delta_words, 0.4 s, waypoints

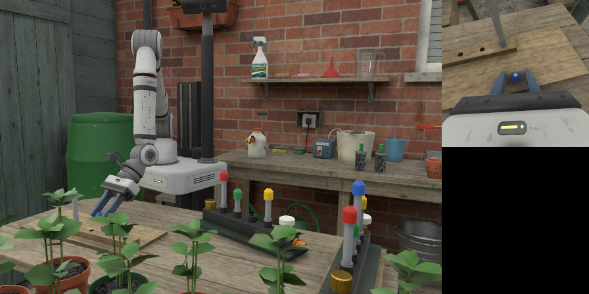R -342 346 982, -46 67 -59, -80 -1 60, 40. Camera 373, 0 15 99, 100 -1 0

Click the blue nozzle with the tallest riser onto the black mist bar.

R right 0 close 40
